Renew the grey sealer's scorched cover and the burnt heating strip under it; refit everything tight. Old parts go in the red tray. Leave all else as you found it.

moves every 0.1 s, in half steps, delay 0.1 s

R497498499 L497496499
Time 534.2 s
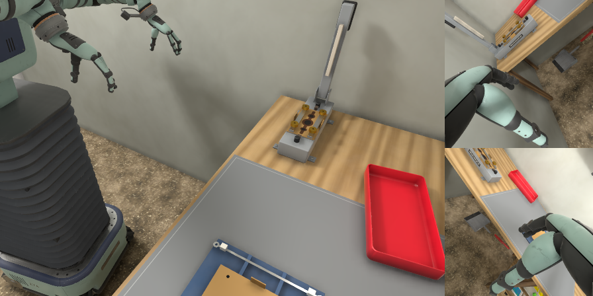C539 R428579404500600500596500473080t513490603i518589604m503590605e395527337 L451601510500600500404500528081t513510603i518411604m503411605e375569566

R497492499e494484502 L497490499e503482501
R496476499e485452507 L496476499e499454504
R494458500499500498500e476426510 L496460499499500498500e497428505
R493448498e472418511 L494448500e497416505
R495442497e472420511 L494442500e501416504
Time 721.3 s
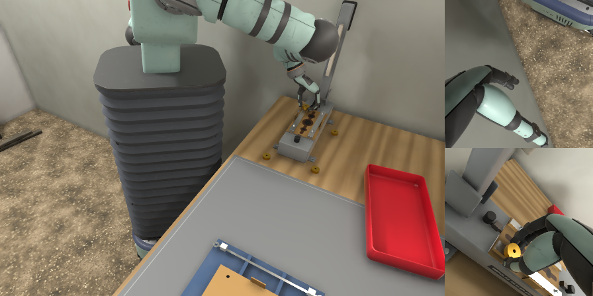C539 R576630470500600500584500446020t513523605i520556606m505555605e554555415 L419715564428567518431429487081t513510603i518411604m503411605e420599540

R497496499500480500500t504533484i498484494m499486493
R499496498500468500500t503526489i498487496m499489495
R501496497502452499500t502523491i498488496m500490496
R501496497502434499500t502524490i498487496
R501496497500414500500e500470443
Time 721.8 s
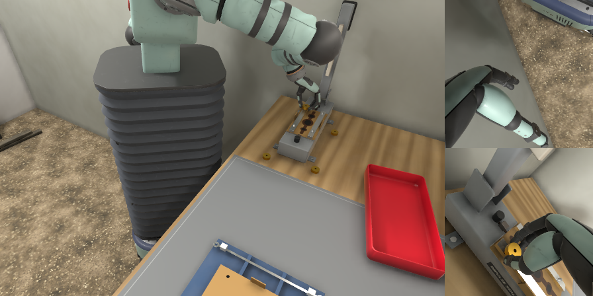C539 R576630470500600500597500475016t514525604i520555605m505554604e554554410 L419715564428567518431429488081t513510603i518411604m503411605e420599540

R499496498500400500500
R500496500502394499500t501521491i498489496m500492496e499448446
R500496500503394501500t500519493i498490497m500493497
R500496500501394502500t500517494i499491497
R499496503500394500500i499491497e515430518
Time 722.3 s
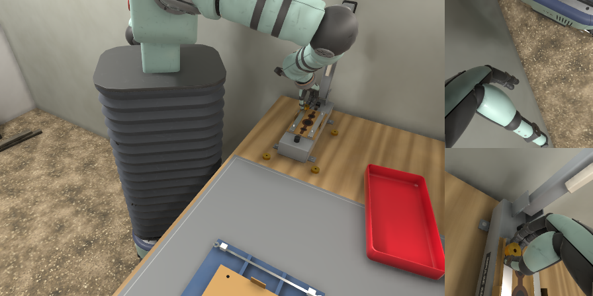C539 R576630470500600500577501564017t513525604i520555605m505555604e554543396 L419715564428567518431429487081t513510603i518411604m503411605e421599540

R499496503502394499500t501518493
R499496503503394501500
R499494503501394502500t503521492i498490497m499491497e517452596
R499494503500394500500t504527489i498488496m499489496
R499494503500396500500t504529487i498487495m499488495e504516564
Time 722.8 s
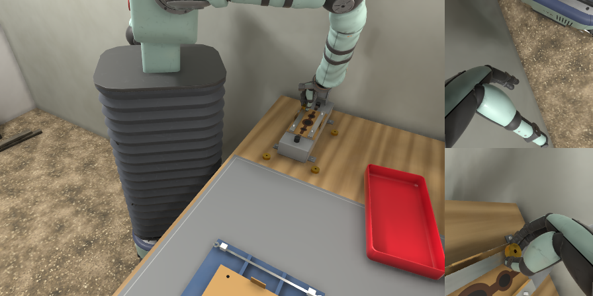C539 R576630470500600501488499599017t512524604i520554605m505554604e558527410 L419715564428567518431429487081t513510603i518411604m503411605e421599540

R497494503498396501500m500489495e501540546
R496496501498394501500t502527488i498488496m500491496e496554546
R497496499498404501500t502526489i498489496
R496496501498420501500t502523491i498490497m500492497e490540552
R496494501499444498500t502521492
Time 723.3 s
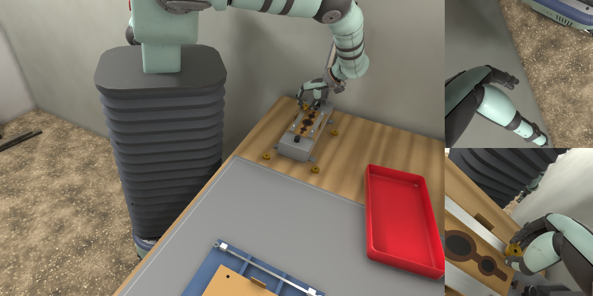C539 R577630470500600500413499549016t512525604i520554605m504554604e558536425 L419715564428567518431429487081t513510603i518411604m503411605e420599540

R496496501500474500500t502520493i498491497m501492497
Rt502519493m501493497
hold
Rt502518493i499492497m500494497
R496496499500504500500t501510497i499495499m500496499
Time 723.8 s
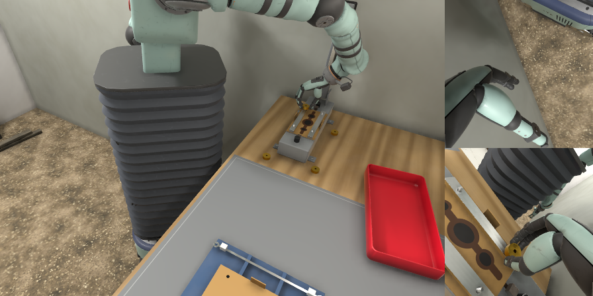C539 R576630470500600500405500532017t513525604i520554605m505554605e557540430 L419715564428567518431429487081t513510603i518411604m503411605e420599540

R496496499500512500500t500501500i500499500m500499500
R497496499500526500500t500499500i500501500m500501500
R497496499500546500500t500499500i500502500m500502500
R497496499499566498500t501499500i500503500m500502500
R499496498500588500500t501499500i500503500m500503500
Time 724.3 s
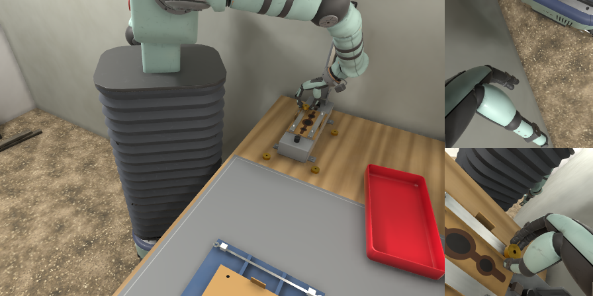C539 R576630470500600499417500556022t512521604i520556605m505556605e558538425 L419715564428567518431429488081t513510603i518411604m503411605e420599540

R499496498502602499500t501498500i500502500m500503500
R497498499502606499500m500502500
R498496501502608499500t500498500
R498496501500606500500i500501500
R498496501500606500500m500501500
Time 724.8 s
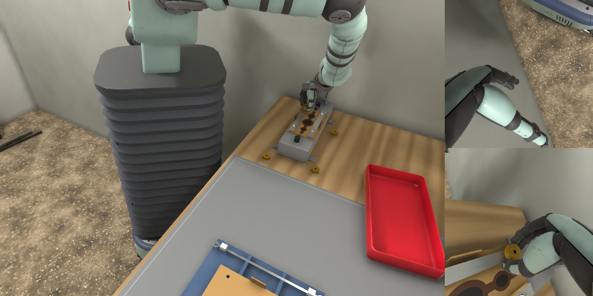C539 R576630470500600500498500600026t513519604i520558605m505559605e558531407 L419715564428567518431429487081t513510603i518411604m503411605e420599540

R499498498502606499500
R499498498499606498500
R499498498497606499500
R497498499500606500500
R497498499500606500500e503542533
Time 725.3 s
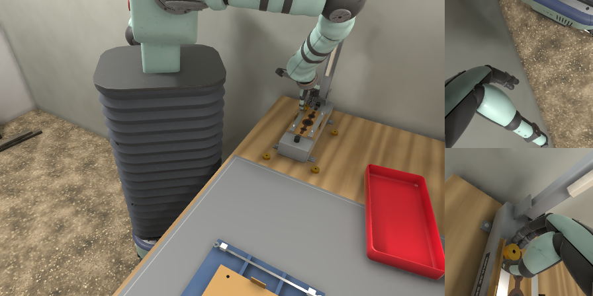C539 R576630470499600500584500555028t513519604i520559605m505560605e558530406 L419715564428567518431429487081t513510603i518411604m503411605e420599540

R497498499497606499500
R498498501497606499500e501532565
R499498503499598498500
R497498503499580498500
R496500501498556501500e492552513
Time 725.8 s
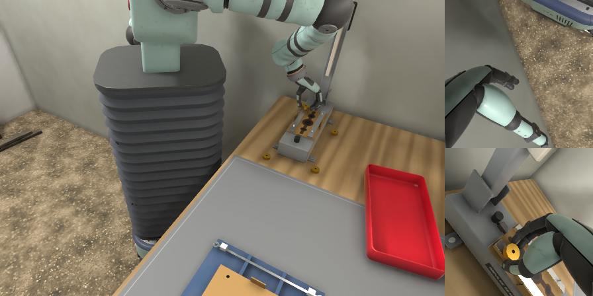C539 R576630470500600501593500464028t513519604i520559605m505560605e558539418 L419715564428567518431429487081t513510603i518411604m503411605e421599540

R498498501498528501500
Re496520493
hold
hold
R500498500502498499500t500504500i500496500m500496500
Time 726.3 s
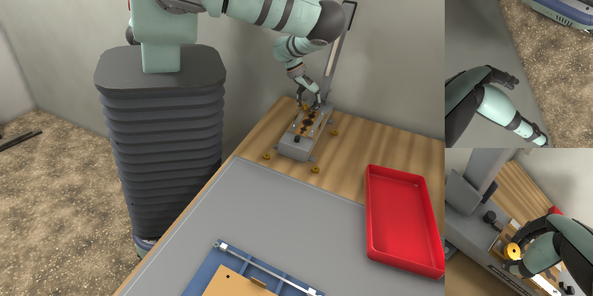C539 R576630470499600500585500447028t513519604i520559605m505560605e557546420 L419715564428567518431429487081t513510603i518411604m503411605e421599540

R500496500502496499500
R499496498500492500500t500504500i500496500m500496500
R497498499500490500500t500504500i500497500m500496500
R497498499500484500500t501510498i499496499m500496499
R499498498500474500500t503530487i498485495m499486494
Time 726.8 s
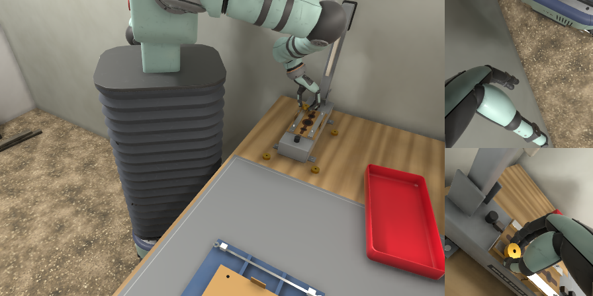C539 R576630470500600500588500452020t513523604i520556605m505555605e557546419 L419715564428567518431429487081t513510603i518411604m503411605e421599540

R499498498500458500500t506544472i497476489m499478488
R499496498500442500500t506542474m499480489
R501496497502422499500t505539477e499478448
R501496497502406499500t502536480i501477491m502483492
R499496498502396499500t498533483i502480493m502487494e498458444
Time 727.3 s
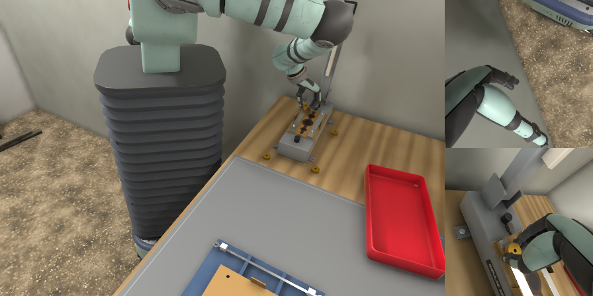C539 R576630470500600500600500505014t518526604i515555605m503551603e557544409 L419715564428567518431429487081t513510603i518411604m503411605e421599540

R501496502500394500500t495529486i501483494m501490495
R499496504500396500500t495523491i498488496m499491496
R499496503500396500500t495515495i500491498m500494498e503454495
R500496500500396500500t497511496i500494498m500495498
R500496500501396502500t499508498i500496499m500496499
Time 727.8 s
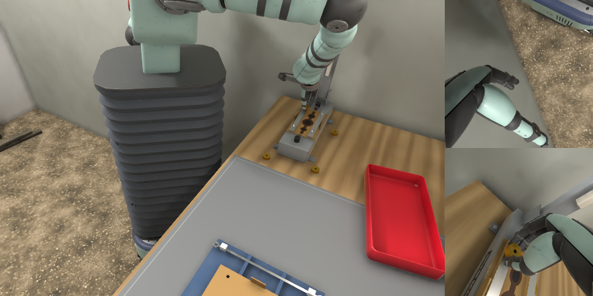C539 R576630470500600500551500586017t511525604i520554605m505554605e557533400 L419715564428567518431429487081t513510603i518411604m503411605e420599539

R500496500501398502500t501506499i499497500m500497499
R500496500500398500500t502511497i499496499m500495498e508504550
R500496500500396500500t502518495i498492498m500492497
R500498500498396501500t502519494
R498496501500398500500m500492497
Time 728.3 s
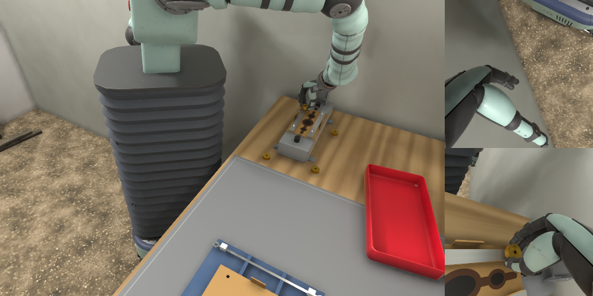C539 R576630470500600500457500590017t511524604i520554605m505554605e559530412 L419715564428567518431429487081t513510603i518411604m503411605e420599540

R498496501500400500500i499492497
R498498501500414500500t502517495
R498496501498436501500t502516495e490532546
R498496501498464501500
R498496501500488500500
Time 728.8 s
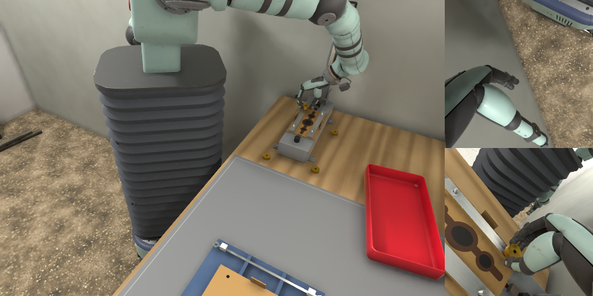C539 R576630470499600500406499535017t512524604i520554605m505554605e558539429 L419715564428567518431429488081t513510603i518411604m503411605e420599540

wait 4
R497496499
hold
hold
R497494499500508500500t501509498i499496499m500496499
R497494499500518500500t499500500i500499500m500499500
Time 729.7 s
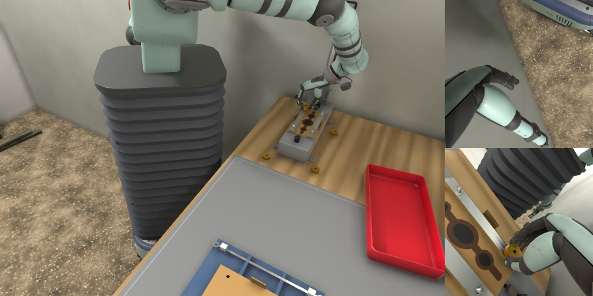C539 R576630470499600500405499533017t512524604i520554605m505554605e557540430 L419715564428567518431429487081t513510603i518411604m503411605e421599540

R497496499499536498500t500499500i500501500m500501500
R497496499499556498500t500499500i500502500m500502500
R497496499502578499500t501499500i500503500m500502500
R499498498502596499500t501498500i500503500m500503500
R499498498500604500500t501497500
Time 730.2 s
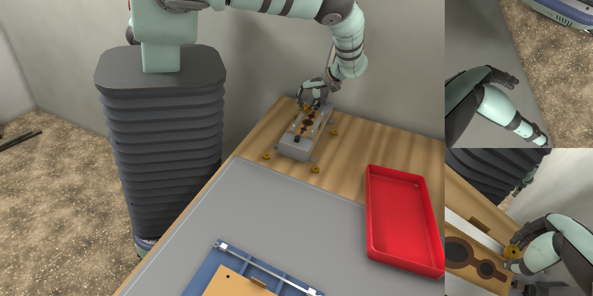C539 R576629470500600500428501569022t511521605i520556605m505556606e559535419 L419715564428567518431429488081t513510603i518411604m503411605e421599540

R497496499501606502500
R497496499502606499500t500499500i500501500m500502500
R499496498502604499500
R499496498500604500500
R497498499500606500500t501500500i499501500
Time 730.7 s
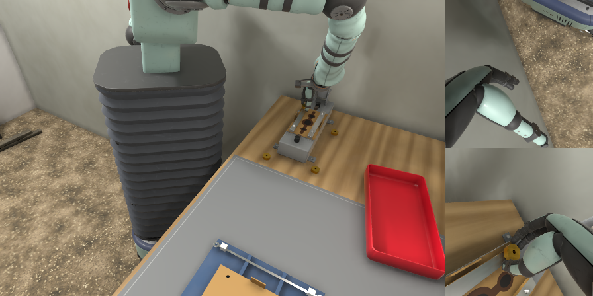C539 R576629470499600500519500598027t512519605i521559605m505559606e558528405 L419715564428567518431429487081t513510603i518411604m503411605e421599540

R499498498499606498500
R499498498497604499500e503530520
R499498498497604499500e504530532
R498498501499604498500e504536549
R499498503499604498500
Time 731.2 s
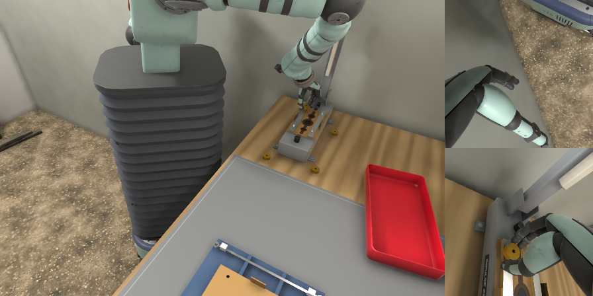C539 R576629470499600500593501537028t513519605i520559605m505560606e558532408 L419715564428567518431429487081t513510603i518411604m503411605e421599540

R499498503497600499500e501528565
R498498501497586499500
R499498503499566498500
R499498503499538498500
hold
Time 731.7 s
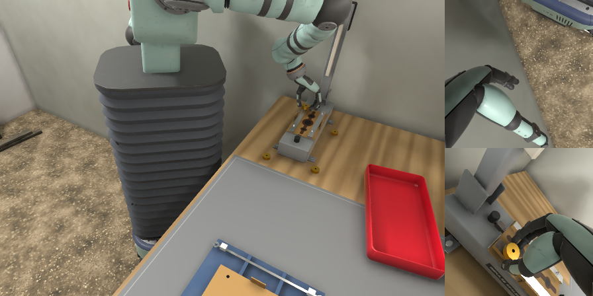C539 R576629470500600500590500456028t513519605i520559605m505560606e558539422 L419715564428567518431429488081t513510603i518411604m503411605e420599540

R499496498
hold
hold
hold
R500498500
R502498499
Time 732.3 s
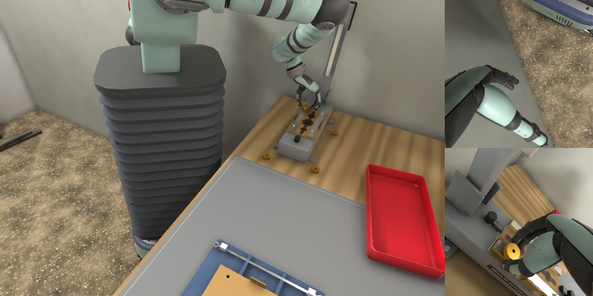C539 R576629470500600500587500451028t513519605i520559605m505560606e558539424 L419715564428567518431429487081t513510603i518411604m503411605e420599540

hold
R499498498
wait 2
R497496499500498500500t500506500i500496500m500494500
R497496499500496500500
R499498498500494500500i500495500
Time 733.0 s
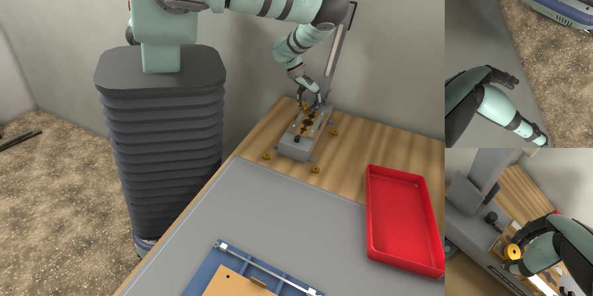C539 R576630470500600500587500451026t513520605i520559605m505559606e558539424 L419715564428567518431429487081t513510603i518411604m503411605e420599540

R499498498500490500500t500505499i500499500m500498499
R499498498500484500500t501518494i499494498m500493496
R499498498500474500500t503528488i499488496m500488494
R499496498500456500500t503528488i499487495m500488494
R501496497502436499500t503530486i498486495m499487494e502484455
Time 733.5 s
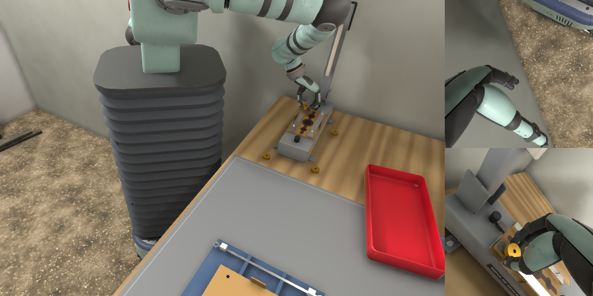C539 R576630470500600499593500464017t513524604i520555605m505554605e558539421 L419715564428567518431429488081t513510603i518411604m503411605e420599540

R501496497503412501500m499486494
R502496499500392500500t502528487i498488495m499487494e498468437
R502496499502384499500t501526489i498488496m500489495
R502496499502382499500t501523491i499490497m500490496e496462461
R500496500500382500500t500522492i499491498m500491497
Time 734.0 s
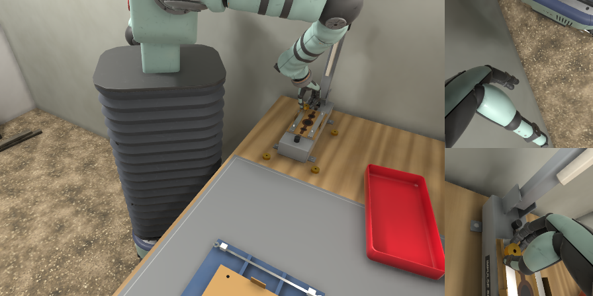C539 R576630470500600500589500546016t514525604i520554604m504553604e558533407 L419715564428567518431429487081t513510603i518411604m503411605e420599540

R501496502500382500500t500520493i499492498m500492497
R501496502501382502500t499518494m500493497
R500496500501384502500t499516494i499494498m501494497
R500496500500384500500t499514495i499495498m501495498
R498496501500382500500
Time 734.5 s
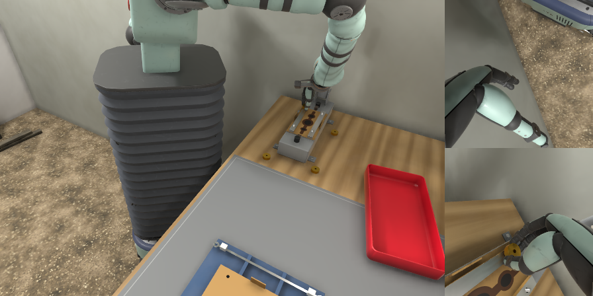C539 R576630470500600500499500600017t514525604i520554605m505554605e558529406 L419715564428567518431429487081t513510603i518411604m503411605e421599540

R498496501500382500500t500519493i498492497m500492497
R498496501500386500500t501526489i498488496m499488495
R498496501500404500500t502530486i498485495m499485493
R498494501500426500500t503531485m500484493
R498494501498458501500t503532484i498483494m500483492
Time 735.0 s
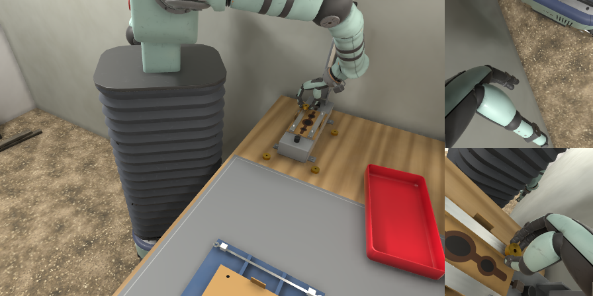C539 R577630470500600501413500550016t513526604i520555604m504554605e558538424 L419715564428567518431429487081t513510603i518411604m503411605e421599540

Rt502531485i497485494m500484493
Rt501525490i497488496m499488495
Rt500518494i498492498m500491497
R497496499t500514496i499494499m500493498
Rt500512497i499495499m500494498
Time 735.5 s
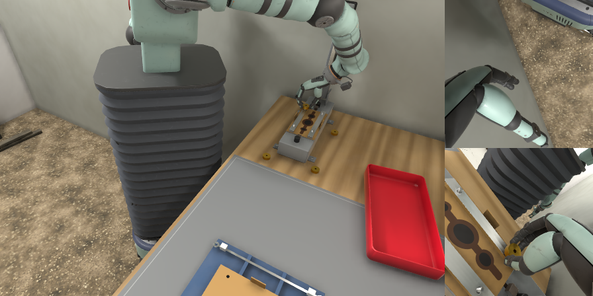C539 R577630470500600500406500533016t513525604i520554605m505554605e557540430 L419715564428567518431429487081t513510603i518411604m503411605e421599540

R496496499t500510497m500495498
Rt500509498i499496499
Rm501496499
Rt500511497
Rt500512496m500495498
Ri499496499
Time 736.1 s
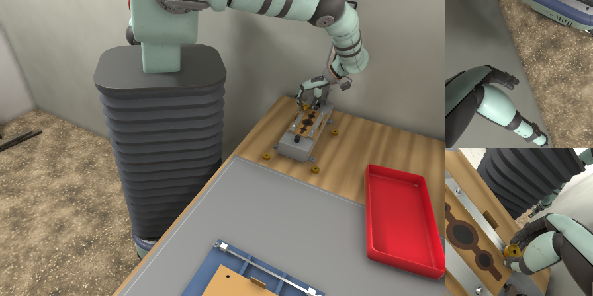C539 R576629470500600500406500533018t513523605i520554605m505554605e557540429 L419715564428567518431429487081t513510603i518411604m503411605e421599540

R497496499502502499500t500506498i500498499m500497499
R497496499502510499500t500500501i501500500m501500500
R497496499500528500500t500499500i500501500m500501500
R497496499500548500500t500499500i500502500m500502500
R499498498500568500500t500499500i499503500m500503500
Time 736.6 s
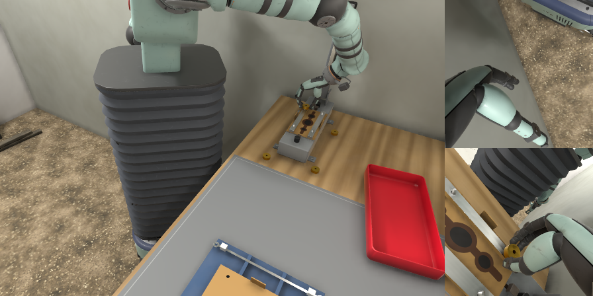C539 R576629470500600500409500542020t512522605i520555605m506555605e558539426 L419715564428567518431429487081t513510603i518411604m503411605e421599540

R499498496500588500500t501498500i500503500m500503500
R499498496500602500500t501497500m500503500
R497496499500606500500t500498500i500502500m500503500
R497496499502608499500m500502500
R500496500502608499500
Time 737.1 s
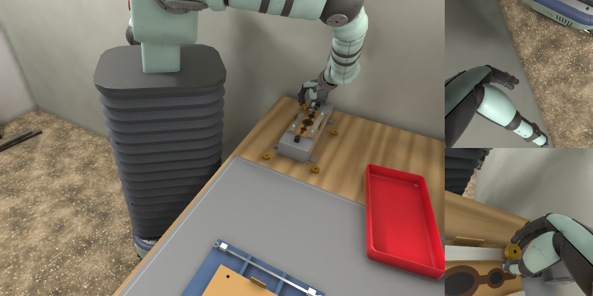C539 R576630470500600499470500595027t513519605i520559605m505559605e558532408 L419715564428567518431429487081t513510603i518411604m503411605e421599540

R499496498500606500500
R499496498500606500500t500501500e500492500
R499498498499606498500
R497500497497606499500
R497500499498604501500e504534530
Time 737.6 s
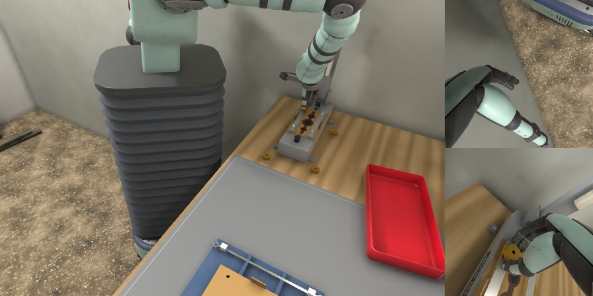C539 R576629470500600501566500575028t513519605i520559605m505560605e558529405 L419715564428567518431429487081t513510603i518411604m503411605e421599540

R497498499500606500500e504532545
R498498501499606498500
R499498503497606499500e501532565
R499498503497592499500
R499496503497568499500
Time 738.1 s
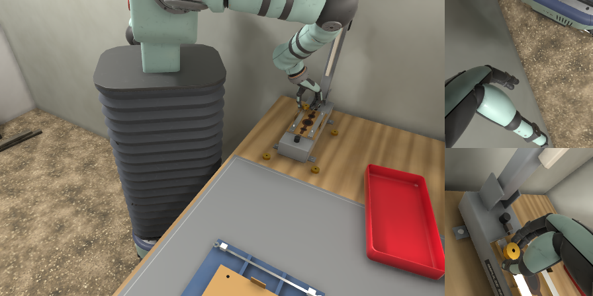C539 R576629470499600501599501485028t513519605i520559605m505560605e558537416 L419715564428567518431429487081t513510603i518411604m503411605e421599540

R497498503500552500500e492552507
R498498501500532500500e489564480
R500498494
hold
hold
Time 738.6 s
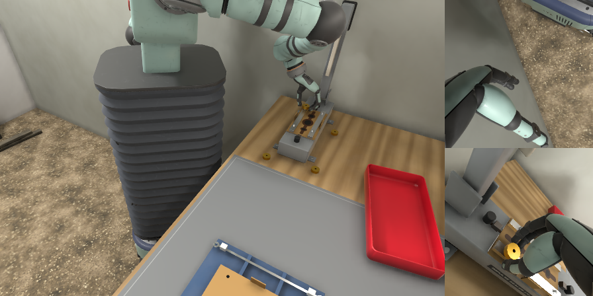C539 R576629470499600500584501446028t513519605i520559605m505560605e557547419 L419715564428567518431429487081t513510603i518411604m503411605e420599540

hold
hold
R500498500
hold
R500498500
hold
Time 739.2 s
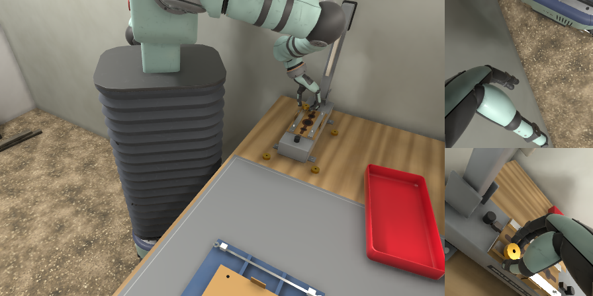C539 R576630470500600500585500447028t513519605i520559605m505560605e557547419 L419715564428567518431429487081t513510603i518411604m503411605e420599540

hold
R499496498500498500500t500503500i500498500m500497500
R499496498500496500500t500506500i500496500m500495500
R497498499500494500500i500496500m500495500
R497498499500490500500t500501500i500496500m500496500
R499498498500482500500t501512497i500496499m500495498
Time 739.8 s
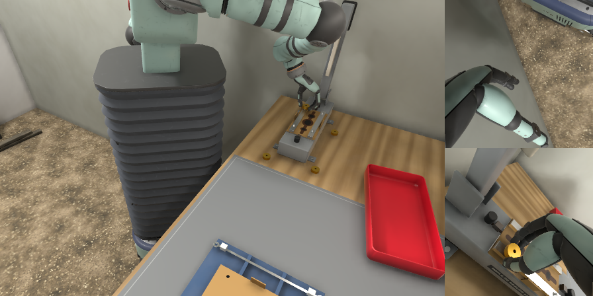C539 R576629470499600500587500450021t513523605i520556605m505556606e557547419 L419715564428567518431429487081t513510603i518411604m503411605e420599540

R499498498500474500500t502525491i499490497m499489495
R499496498500460500500t504532485i498486495m499486493
R499496498502442499500t503528487i498488495m499488494
R501496497502422499500t502527489i498487496m500487495e499480446
R501496497502406499500t501525490
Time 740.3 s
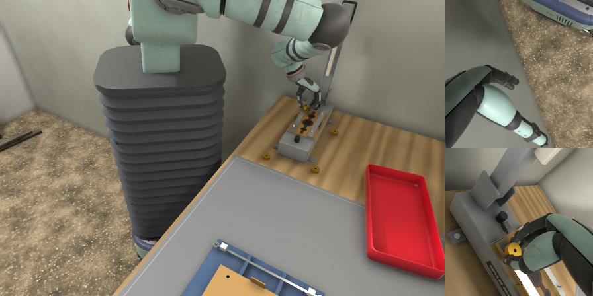C539 R576630470499600500599501487016t514526604i520555605m504554604e557546412 L419715564428567518431429488081t513510603i518411604m503411605e420599540

R502496499502398499500m501488495e496460444
R502496499500396500500t500522491i498490497m500490496
R500496500500394500500t499518494i499493498m500493497e501450477
R501496502502394499500t498514496i499494499m500494498
R501496502502396499500t498512497i499495499m500495499
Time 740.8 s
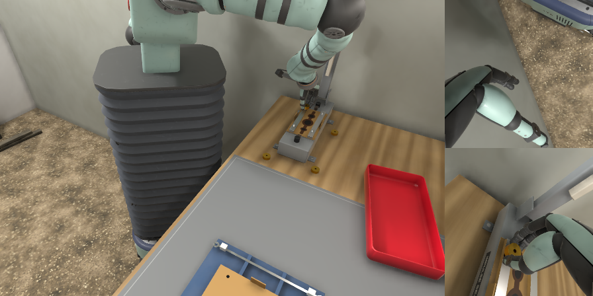C539 R576630470500600500567500574017t514525604i520555605m505554605e556536400 L419715564428567518431429487081t513510603i518411604m503411605e421599540

R500494500501396502500t498511497i499496499m500496499
R500494500501396502500t499509498i499497499m500497499
R501496502500396500500t499507498i499498499m501497499
R499496503500396500500t499506498e505512559
R498494501498396501500m500498499
